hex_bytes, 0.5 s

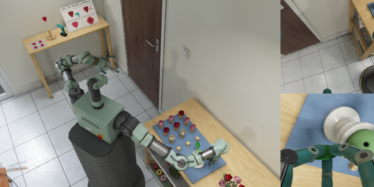R 419 1567 795, -14 98 17, -47 -21 86, 11, tips 0 -13 146, 11 6 146, -13 7 147. L -259 1216 1379, 63 69 36, 60 -13 -79, 142, tips 0 82 147, 71 -41 147, -71 -41 147. Base. Camera 1708, -3 74 67, 100 4 0

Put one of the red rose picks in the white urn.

7019017DF800800800CC98007C880D82C8188007DC8107FF8007FD800800800800000800800800800800800800800800800800800
